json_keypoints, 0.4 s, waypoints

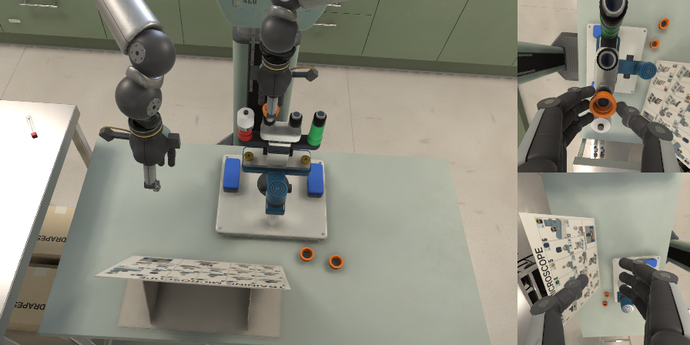R 603 -227 388, 1 0 -100, -100 0 -1, 45, tips 0 -32 145, 23 31 146, 0 31 146, -23 31 147. L 394 10 379, -4 0 -100, 100 0 -4, 36, tips 0 26 145, 23 -21 146, 0 -27 147, -23 -21 146. Base. Camera 1100 -31 1182, -54 2 -84, -4 100 5
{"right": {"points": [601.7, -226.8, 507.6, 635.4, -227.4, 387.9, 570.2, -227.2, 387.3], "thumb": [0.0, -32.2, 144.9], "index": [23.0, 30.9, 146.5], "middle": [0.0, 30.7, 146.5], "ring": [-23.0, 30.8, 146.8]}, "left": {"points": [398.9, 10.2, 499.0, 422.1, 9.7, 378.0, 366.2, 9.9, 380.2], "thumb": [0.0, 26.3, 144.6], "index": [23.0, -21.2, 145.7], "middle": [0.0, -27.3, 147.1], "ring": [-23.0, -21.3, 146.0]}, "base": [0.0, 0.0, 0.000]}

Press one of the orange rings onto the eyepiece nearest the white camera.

{"right": {"points": [601.7, -226.0, 507.8, 635.6, -226.7, 388.2, 570.0, -226.5, 387.5], "thumb": [0.0, -32.3, 144.8], "index": [23.0, 30.3, 146.7], "middle": [0.0, 31.0, 147.3], "ring": [-23.0, 30.6, 147.0]}, "left": {"points": [398.8, 10.2, 495.0, 414.6, 9.7, 374.3, 373.7, 9.9, 375.9], "thumb": [0.0, 21.4, 143.2], "index": [23.0, -20.9, 145.6], "middle": [0.0, -20.7, 146.2], "ring": [-23.0, -21.9, 145.5]}, "base": [0.6, 0.3, 0.000]}
